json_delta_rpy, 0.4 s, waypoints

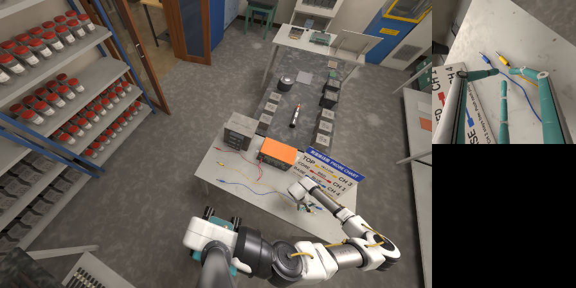R 387 -510 54, 4 -57 -82, -6 82 -57, 27, tips 0 -20 199, 17 10 199, -17 10 200. Base. Camera 38 10 1195, 46 17 -87, 33 -94 -1

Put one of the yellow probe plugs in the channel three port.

{"arm": {"position": {"x": -15.3, "y": -44.6, "z": -18.3}, "rotation": {"roll": -0.4, "pitch": -0.1, "yaw": 0.0}, "grip": 0.16, "thumb": {"thumb_x": 0.0, "thumb_y": -0.4, "thumb_z": 0.1}, "index": {"index_x": 0.3, "index_y": 0.0, "index_z": 0.0}, "middle": {"middle_x": -0.3, "middle_y": -0.2, "middle_z": -0.4}}}
